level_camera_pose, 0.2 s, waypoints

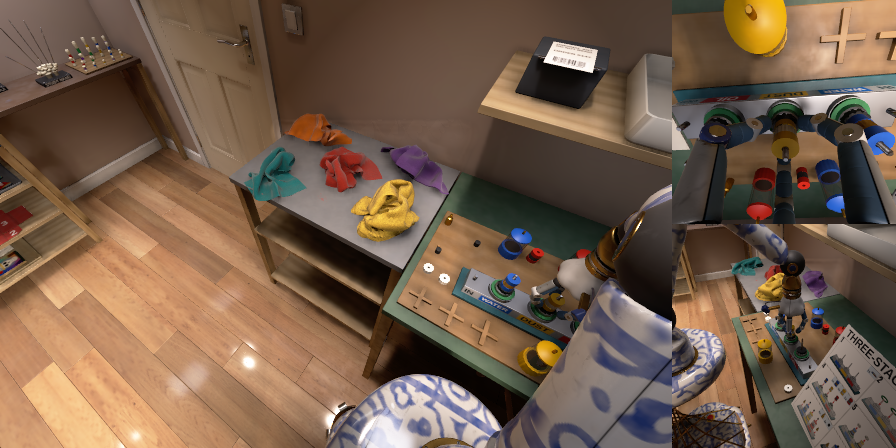R 465 588 254, 0 100 0, -40 0 92, 34, tips 0 -25 146, 22 13 146, -21 12 146. Base. Camera 682, 0 78 63, 100 0 0
R616647313500600500460500592034t500500500i500500500m500500500 B500500500

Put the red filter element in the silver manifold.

R616647313500600500460500592039t500498500i502501500m499501500
